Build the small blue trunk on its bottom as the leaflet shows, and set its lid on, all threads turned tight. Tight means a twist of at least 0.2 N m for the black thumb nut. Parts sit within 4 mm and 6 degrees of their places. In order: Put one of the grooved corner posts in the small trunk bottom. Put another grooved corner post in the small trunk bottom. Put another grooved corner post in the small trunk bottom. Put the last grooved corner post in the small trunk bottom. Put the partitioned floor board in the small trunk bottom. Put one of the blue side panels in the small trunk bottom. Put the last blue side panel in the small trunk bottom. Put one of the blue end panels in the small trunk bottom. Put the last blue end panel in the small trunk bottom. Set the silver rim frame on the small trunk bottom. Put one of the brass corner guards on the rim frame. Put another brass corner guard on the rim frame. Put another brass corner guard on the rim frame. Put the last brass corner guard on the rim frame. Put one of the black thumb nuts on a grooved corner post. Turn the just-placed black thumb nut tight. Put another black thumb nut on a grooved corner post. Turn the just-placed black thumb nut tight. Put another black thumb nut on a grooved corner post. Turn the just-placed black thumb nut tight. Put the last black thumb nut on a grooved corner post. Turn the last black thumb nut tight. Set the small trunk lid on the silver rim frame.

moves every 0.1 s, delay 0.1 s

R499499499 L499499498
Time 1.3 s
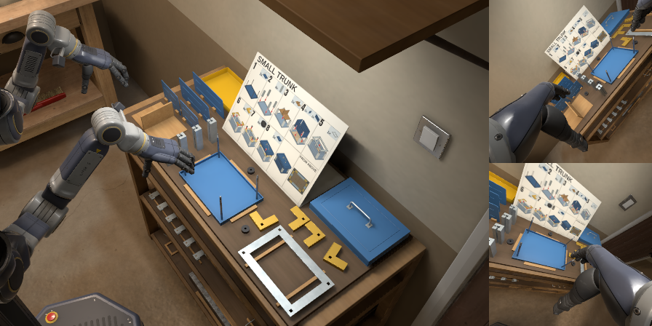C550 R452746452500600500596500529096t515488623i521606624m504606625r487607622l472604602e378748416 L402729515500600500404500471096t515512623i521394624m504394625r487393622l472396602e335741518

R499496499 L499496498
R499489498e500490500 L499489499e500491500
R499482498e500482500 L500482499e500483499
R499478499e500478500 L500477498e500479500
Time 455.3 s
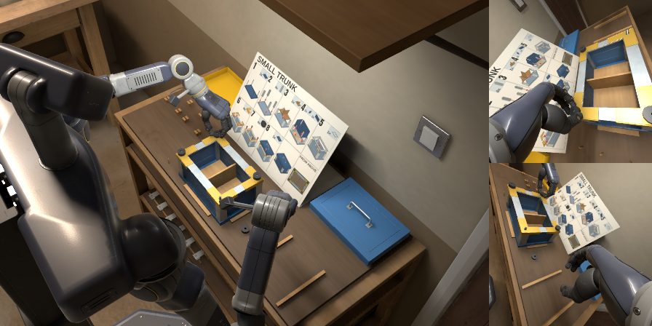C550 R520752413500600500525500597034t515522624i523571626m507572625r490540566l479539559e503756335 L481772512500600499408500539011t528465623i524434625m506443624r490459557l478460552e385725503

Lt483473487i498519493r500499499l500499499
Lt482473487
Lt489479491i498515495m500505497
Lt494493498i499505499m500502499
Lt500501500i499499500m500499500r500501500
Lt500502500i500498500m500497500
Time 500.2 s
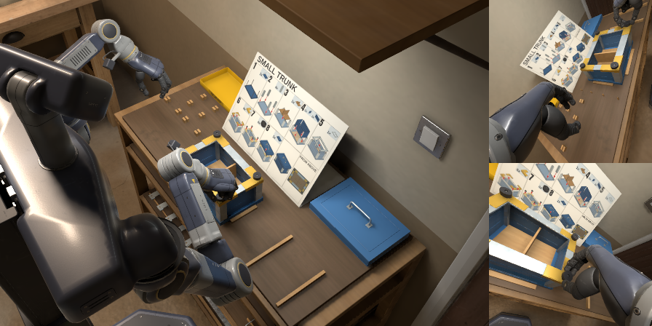C550 R486772448500600499584500555017t515530624i523563626m506561625r490542556l479541552e495759371 L432751534500600499400500508034t515478624i524428626m506429625r490460566l478461560e353720489

R499499499501456500500t499497500i500503500m500504500
R500499498501456500500t499497500i500504500m500504500
R500499498500456500500t500493500i500507500m500509500r500500503l500499502e514496477
R500500498500456500500m500507500r500499504l500499505
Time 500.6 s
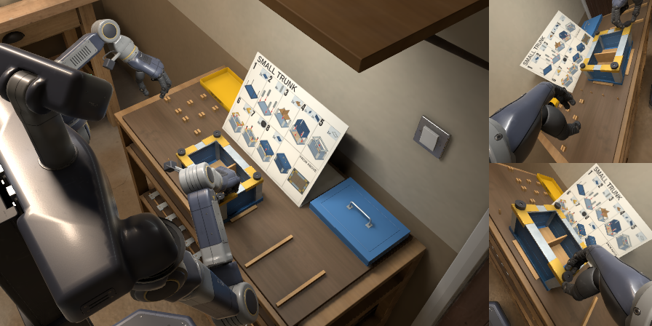C550 R486771448501600500531500595024t514527624i524567626m506566625r490542557l479541552e500759358 L432751534500600499400500508034t515478624i524428626m506429625r490460566l478461560e353719488

R501500498500456501500t501496500m500504500r500499503
R501500499500457501500t501506500i500493499m500495500r500499507l501499506
R501500499500463500500t501506500i500493499m500495500
R501500499500471500500m500495500r500500504
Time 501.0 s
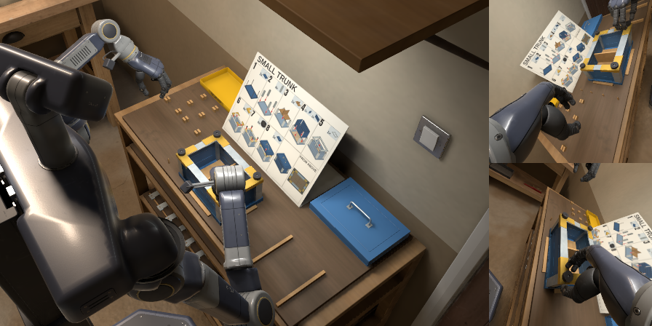C550 R486772448501600500473500596032t515523624i524571626m506570625r490540562l478539557e507755356 L432751534500600499400500508034t515478624i524428626m506429625r490460566l478461560e353719489

R500500498500484501500t500505500i500496500m500495500
R500500498500497501500i500496500m500495500
R500500498500509500500t500499500m500495500
R500500498500520499500t500501500i500499500m500499500
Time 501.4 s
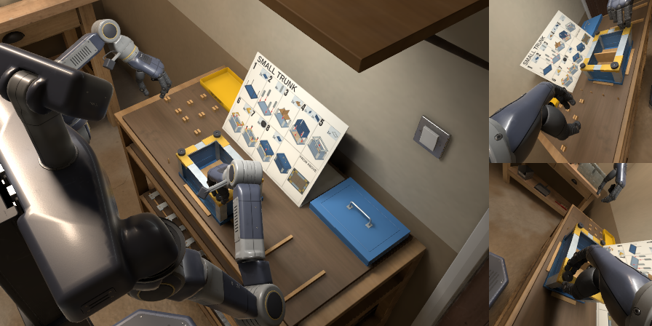C550 R486772449500600500451500587019t515529625i524563625m506564626r490540566l479539560e510752357 L432751534500600499400500508034t515478624i524428626m506429625r490460566l478461560e353719488

R499500498500531500500t501512497i499495499m500495498r500500499l500501498
R500500498500540500500t502522493i498491497m500490495r500500497l500500497e481514498
R500500498500544500500t503528489i498487495m499486493l501500497
R500500499500545499500t503525490m499485493r500500497l501500497
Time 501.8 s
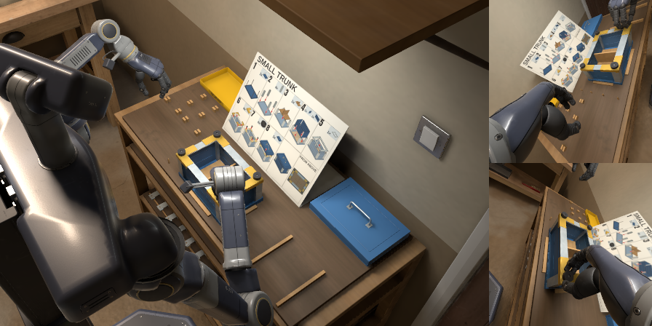C550 R486772448500600500500500600016t515532624i524562625m506564626r490540564l479539558e501759356 L432751534500600499400500508034t515478624i524428626m506429625r490460566l478461560e353719488

R500499499500545499500t503526490i498486495m499484493r500500497
R500499500500544500500m500485494l500500498e492500528
R500499500500544500500r500500497l500500498
R500499499500544499500m501486494l500500498
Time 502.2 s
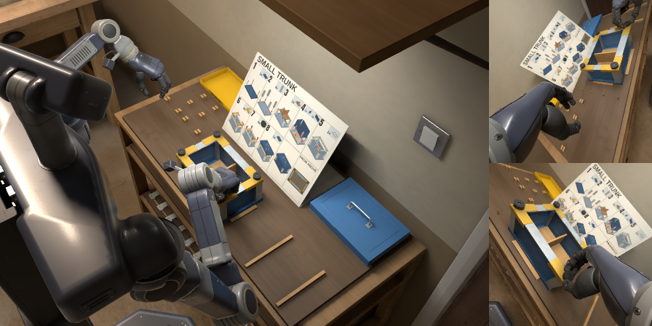C550 R486772449500600499563501578014t514532624i524561625m505562625r490540561l479539555e496760368 L432751534500600499400500508034t515478624i524428626m506429625r490460566l478461560e353719489

R500499499500538499500
R500499499500528500500m500486494r500501497l500501498
R500499499501515500500
R500499498500505500500t508524491i497490496m499486494
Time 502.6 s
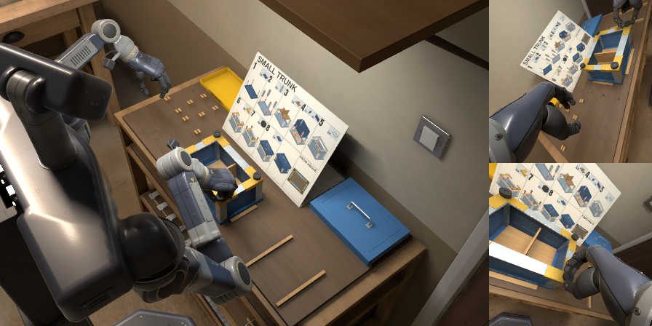C550 R485772449500600500593500538014t511532624i525560625m507563626r490540558l479540553e493758378 L432751535500600499400500508034t515478624i524428626m506429625r490460566l478461560e353719489

R501499498500501500500t509526489i497489496m499485493r500501499l500501499
Ri497488496
Rt506520493i498491497m499489495
Rt502507498i499497499m500496499
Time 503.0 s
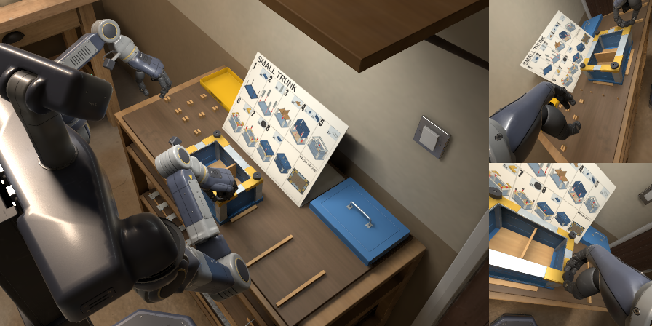C550 R485772449500600500593500536014t513532624i524560625m506563625r490541557l478541552e493758378 L432751534500600499400500508034t515478624i524428626m506429625r490460566l478461560e353719488

Rt499499500i500501500m501501500r500499500l500499501
Rt500498500i500502500m501502500
R500499498t500497500i500504500m500504500
Rt500497500i500504500m500504500
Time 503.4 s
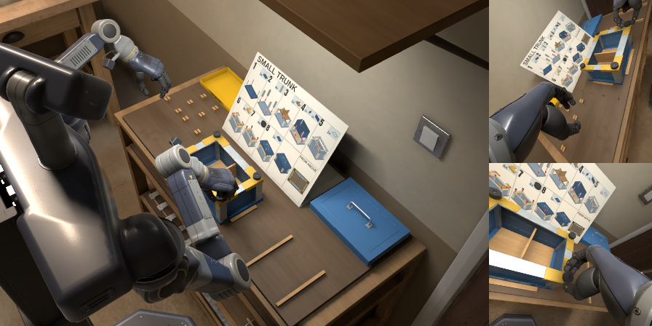C550 R486772449500600500593500536019t512529624i525562625m507565626r490541557l478540552e493758378 L432751534500600499400500508034t515478624i524428626m506429625r490460566l478461560e353719489

Rt502492500i500509500m500507500r500499502l500500503
Rt502494500i499507500r500501505
Rt502496500r500500505
Rt501499500l501498503
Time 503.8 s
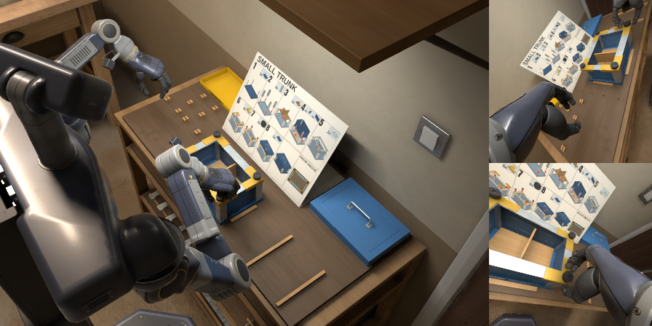C550 R486772449500600500593500536034t514522624i524571625m507571626r491540560l478540555e493758378 L432751534500600499400500508034t515478624i524428626m506429625r490460566l478461560e353719489

Rt501500500m500500499r500500502l501499503
Rr500500502l501499503
R500499499500498500500m500499500
R500498498500490500500r499500502l500500502
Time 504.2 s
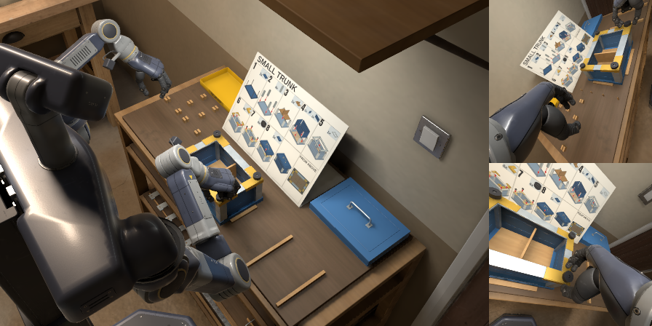C550 R486772449500600500593500537034t514522624i524571625m507572625r491540564l479539558e493758378 L432751534500600499400500508034t515478624i524428626m506429625r490460566l478461560e353719489

R500499497500480500500r499500502
R500500497500467500500
R500500498500457500500e509506465
R500499498500453500500r500500501
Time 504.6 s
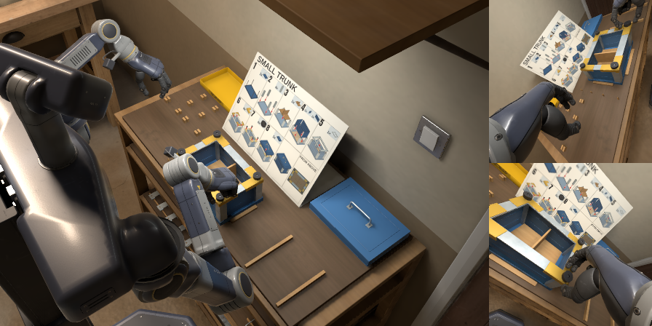C550 R486772448501600499566500575034t515522624i524571625m507571625r490540565l478539560e496760367 L432751534500600499400500508034t515478624i524428626m506429625r490460566l478461560e353720489

R500499498500454500500
R500499499501460501500e511497479
R500499499501470501500
R500500498501483500500
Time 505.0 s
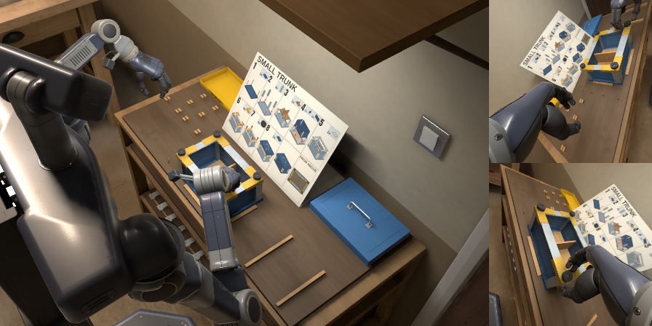C550 R486771448501600500516500599034t515522624i524571625m507571625r490540566l478539560e499760358 L432751534500600499400500508034t515478624i524428626m506429625r490460566l478461560e353720489

hold
hold
R500499499
R500499499
R500500499499500501500
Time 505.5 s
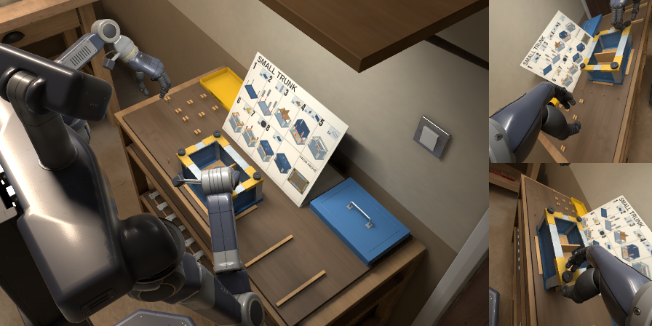C550 R486771448501600501507499600034t515522624i524571625m507571625r490540566l478539560e500759356 L432751534500600499400500508034t515478624i524428626m506429625r490460566l478461560e353720488

Rt500503500i500497500m500496500
Rt500504500i500496500m500495500
Rm500495500
Rt500504500i500496500m500495500
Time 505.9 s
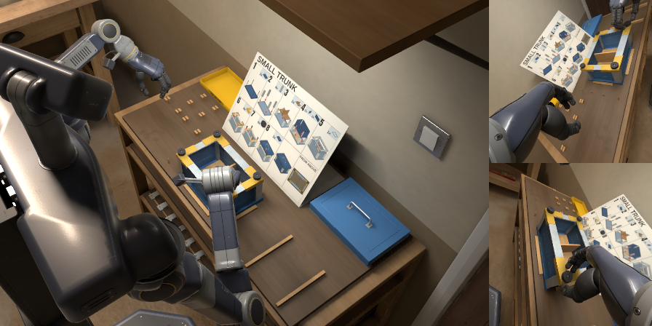C550 R486772449500600500507500600029t515524624i524569625m507568625r490540566l478539560e501759357 L432751534500600499400500508034t515478624i524428626m506429625r490460566l478461560e353720489

Ri500496500m500495500
Rt500503500i500496500m500495500
Rt500503500i500496500m500499499
Rt500504500i500496500
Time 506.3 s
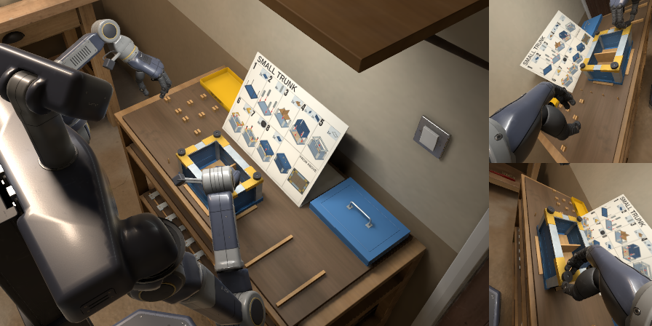C550 R486771449500600500507500600020t515528624i524564625m507563626r490540566l478539560e501759357 L432751534500600499400500508034t515478624i524428626m506429625r490460566l478461560e353720488

Rt500499500i500496500
Rt501507498i499497499m499494498
Rt503524492i498489496m499486495r500500497l501501498
Rt505538482i497482492m499479490
R500500498500502500500t505540479i497480491m499479489l501500497
R499500498500510500500t505540479m498478489r500500497l501500497
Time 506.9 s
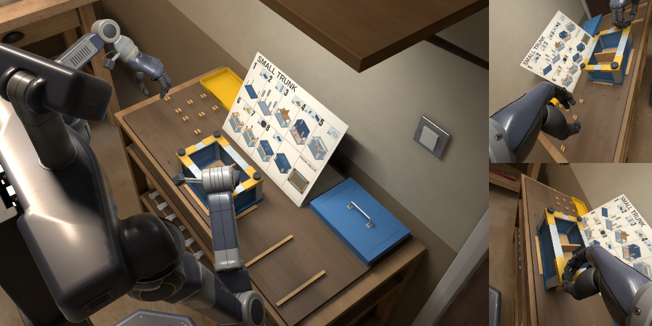C550 R486772449500600500507500600015t516531624i524561625m509562625r490540564l479540558e500759357 L432751534500600499400500508034t515478624i524428626m506429625r490460566l478461560e353720489

R498499499500519500500
R498499499500530500500i496481492r500500497l500500498
R499499500500540500500i496480492m504485493r500500497l500500498e493500522
R499499501500544500500
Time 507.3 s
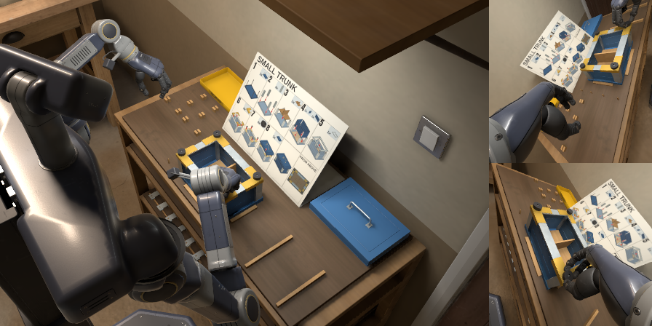C550 R485772448499600499542501591011t512534623i525561624m500557623r490540561l479539555e497760363 L432751534500600499400500508034t515478624i524428626m506429625r490460566l478461560e353719489

R499499501500543499500i495480491m505483491r500501497l500501498
R499499501500537499500
R500499501501529500500t514537480m503479489r500501498l500501498
R500499500501517500500
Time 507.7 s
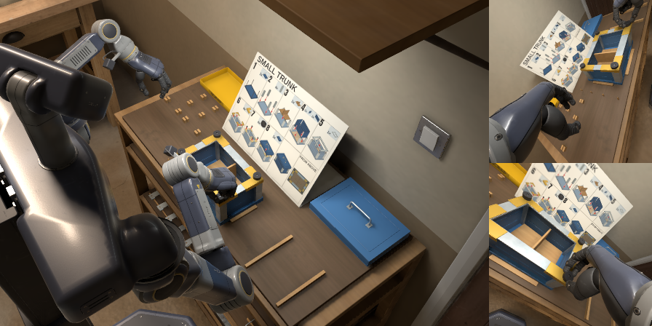C550 R485772449500600500585501552010t506534622i525558624m503561625r490541558l478540553e493759375 L432751534500600499400500508034t515478624i524428626m506429625r490460566l478461560e353719489

hold
Rt518537480i495483492m502478488r500501499l500501499
hold
Rt514529488i496487494m501482491
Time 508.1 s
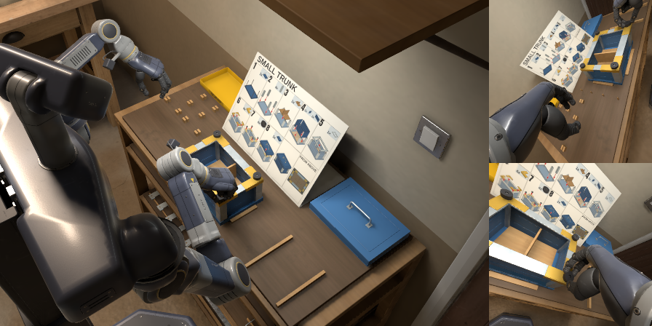C550 R485772449500600500590500544011t507534622i526558624m505562625r490542557l478541551e493758376 L432751534500600499400500508034t515478624i524428626m506429625r490460566l478461560e353719488

Rt504511497i498495498m499493497
Rt499500500i500501500m498500500r500499501l500499501
Rt500498500i500502500m499502500
Rt501497500i500504500m499502500
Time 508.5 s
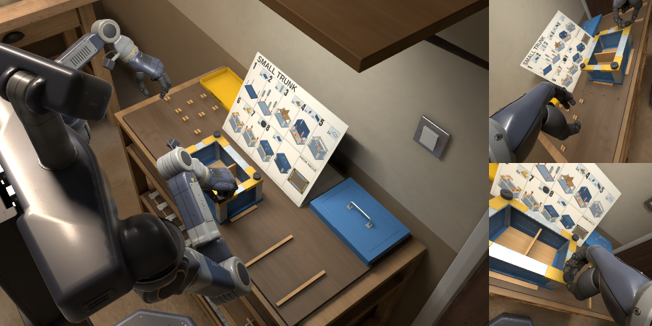C550 R485772449500600500590500544014t505532623i526558624m504563625r490541557l478541551e493758376 L432751534500600499400500508034t515478624i524428626m506429625r490460566l478461560e353719488

Rt501497500i500504500m499503500
Rt506490501i501511501m501509500r500500502l501499503
Rt508491501i499510501m502508500r500501504
Rt507494501i498507501m503504500r500500505
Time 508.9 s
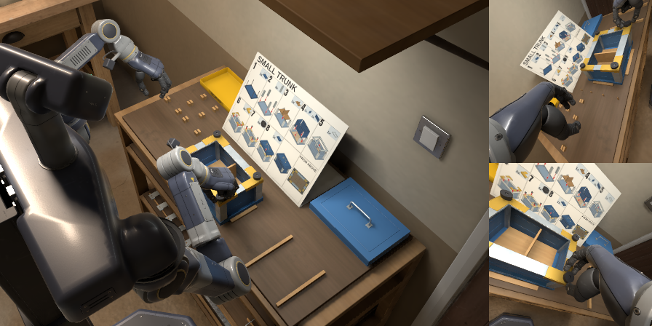C550 R485772449500600500590500544027t508526623i526566624m503569625r490541558l478540553e493758376 L432751534500600499400500508034t515478624i524428626m506429625r490460566l478461560e353719488

Rt504499501l501498503
Rt502500501
Rm501500500r500500502l501499503
R500499498500498500500t501500500
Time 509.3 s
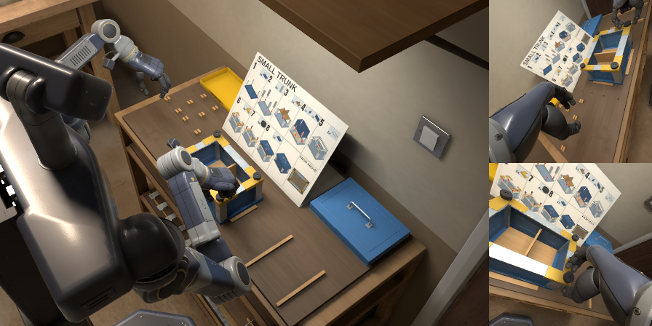C550 R485772449500600500590500544034t514522624i524571625m506571625r490541563l479538557e493758376 L432751534500600499400500508034t515478624i524428626m506429625r490460566l478461560e353719488

R501499497500489500500r500500502e506501492
R501499496500478500500r500500502l500501501
R501499496500464500500
R500499498500454500500r500499501e508504464
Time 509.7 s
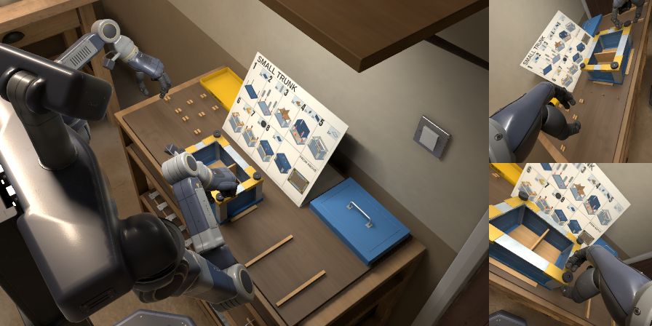C550 R486771449500600499570501571034t514522624i524571625m506571625r490541565l479539559e495760368 L432751534500600499400500508034t515478624i524428626m506429625r490460566l478461560e353720489

R500500498500450500500l500500501
R500500498500450500500l500500501
R500499499501457501500
R501499499501467501500e518490492
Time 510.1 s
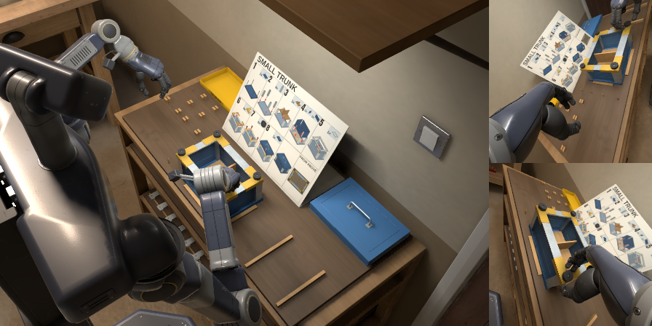C550 R486771448501600499513501599034t514522624i524571625m506571625r490540566l479539559e499760358 L432751534500600499400500508034t515478624i524428626m506429625r490460566l478461560e353719488

R501499499501482501500
hold
hold
R499500498500500500500
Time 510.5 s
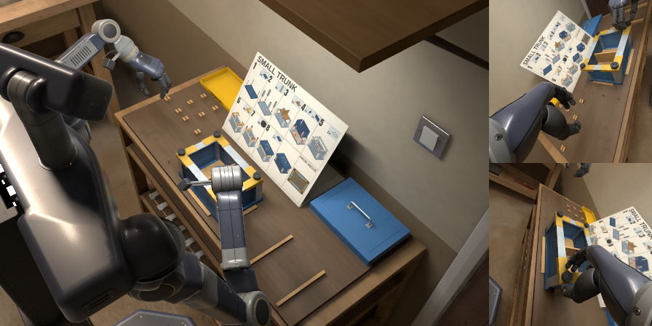C550 R486771448500600500490500599034t514522624i524571625m506571625r490540566l479539560e504757356 L432751534500600499400500508034t515478624i524428626m506429625r490460566l478461560e353719488

R499501498500500499500t501504500i499497500m500495500
Rt501505500i499496500
Ri500496500m500495500
Rt500504500i500496500m500495500
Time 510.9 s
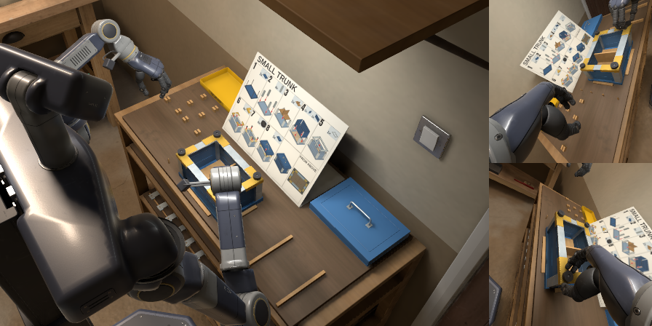C550 R486772448500600500489500599026t515526624i523567625m506567625r490540566l479539560e503757356 L432751534500600499400500508034t515478624i524428626m506429625r490460566l478461560e353719489

Rt500504500i500496500m500495500
Ri500496500m500494500
Rt500504500i500496500m500500499
Rt500499500i500500501m500498499
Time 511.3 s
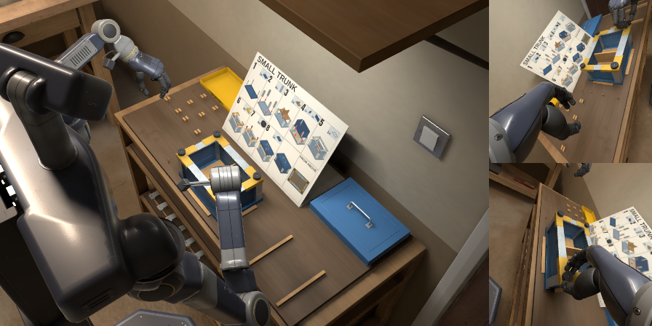C550 R486772448500600500490500599020t515529624i524564626m506564626r490540566l479539560e503757356 L432751534500600499400500508034t515478624i524428626m506429625r490460566l478461560e353719488

Rt501512496i499495498m500492496r500500499l500500499
Rt502522492i498490496m499486495r500500497l500500497
R500500498500501500500t502523491i498488495m499486494l501500497
R499499498500507500500t502522492i498489496r500500497
R499499498500516500500r500500497l501501497
R498499499500526500500
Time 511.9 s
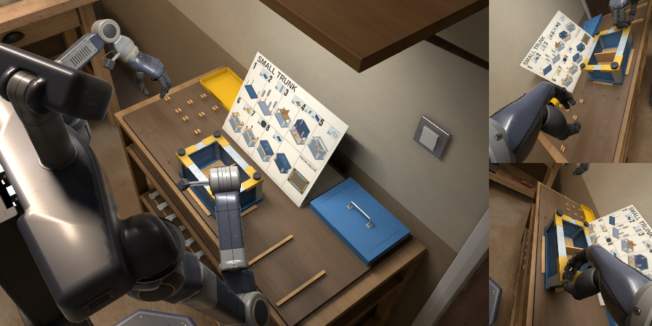C550 R486772448500600500494500600015t515532623i524562625m506563625r491540563l479539557e503758356 L432751534500600499400500508034t515478624i524428626m506429625r490460566l478461560e353719488

R497499499500533500500t505525490i498488496m500485493r500500497
R497499499500536500500t508528489i498487496m500483493r500500497l500500498
R497499500500536500500t511531487i498486495m499480491l500500498
R497499500500531500500t514531486r499501498e497497523
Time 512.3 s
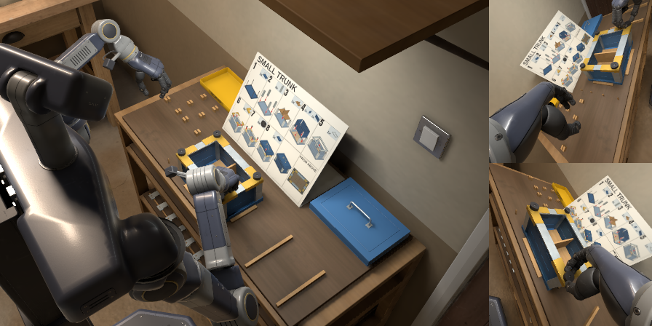C550 R485772449500600499545501589014t507533623i524560624m507564626r491540559l479540553e496761363 L432751534500600499400500508034t515478624i524428626m506429625r490460566l478461560e353719488

R497499500500523500500t517531486i497488495m499479490l500501498
R498499499500513500500t519530487r499501499
hold
Rt520531486r500501499l500501499
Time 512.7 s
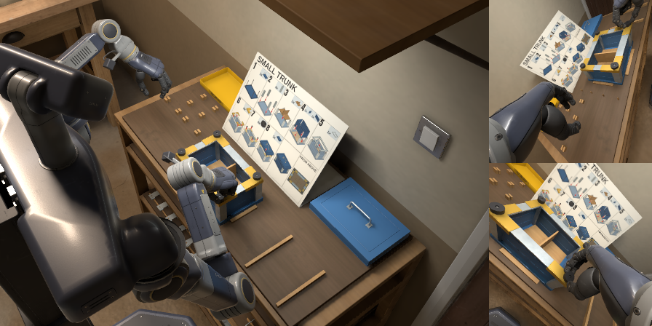C550 R485772449500600500569500572013t505533623i524559624m509564626r490541557l479541551e495760368 L432751534500600499400500508034t515478624i524428626m506429625r490460566l478461560e353719488

hold
R499499499500500500500t521531485m496479489r500501499
hold
Rt522532485m495478489r500502499
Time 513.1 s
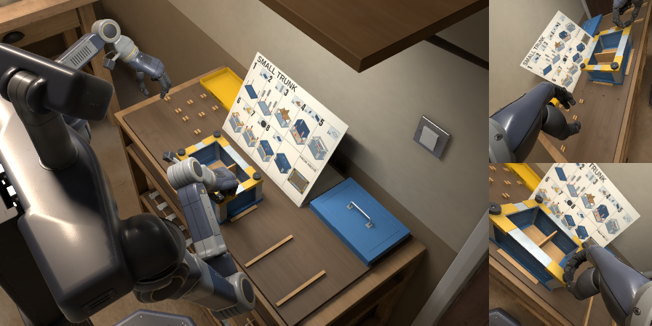C550 R485772449500600500569500572014t507533623i524560624m510563625r490542556l478541551e495760368 L432751534500600499400500508034t515478624i524428626m506429625r490460566l478461560e353719488

hold
Rt519528489i497489496m498481491
R496499501t507512497i499494499m505497499r500499500
R494499502t497499500i500499500m506508503
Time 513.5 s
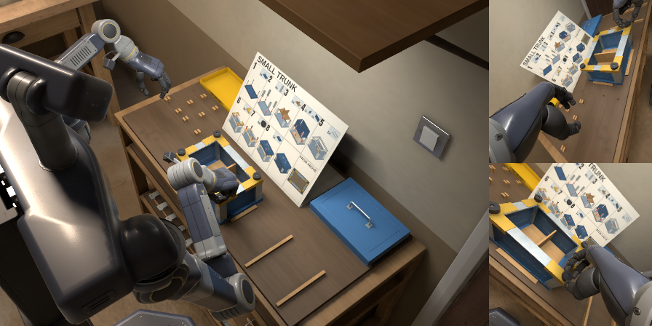C550 R486772448500600500570500571012t512533623i524564625m505556623r490543556l478541551e495760367 L432751534500600499400500508034t515478624i524428626m506429625r490460566l478461560e353719488

R491499504t495498499i500499499m503509502
Rt496497499i499500499m503508501
Rt500496499i499502499m502505500
R498500499499499500500t504491500i500508500m501507499r500499502l501498502
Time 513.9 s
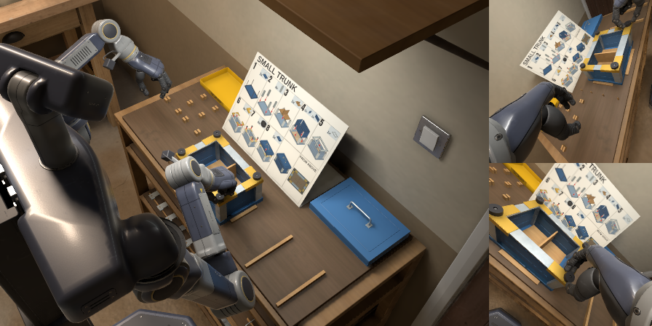C550 R484772450500600500569500572021t507529623i524564625m508568626r490542556l478541551e495760369 L431751535500600499400500507034t515478624i524428626m506429625r490460566l478461560e352719488

Rt506492501m499506499r500498506l500498505
Rt506495502i500505501r500499505l500499504
Rm498500500l500499506
Rt502500501r500500502
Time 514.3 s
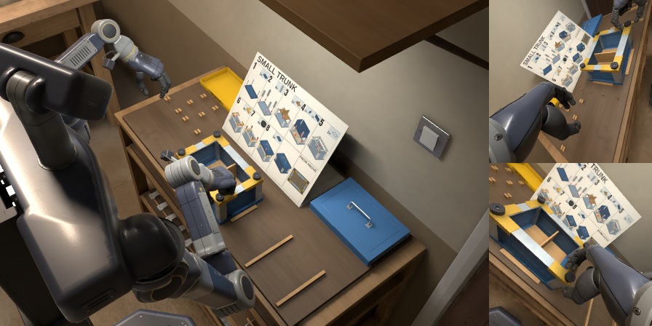C550 R484772449500600499569501572035t513522624i524571625m507573625r490541561l478539555e495760369 L432751534500600499400500508034t515478624i524428626m506429625r490460566l478461560e353719489

Ri500501500r500500502l501500504
R500499499t501500500m500499500r500500502
R502499497501492500500r500500502
R505499496501483500500r500500502
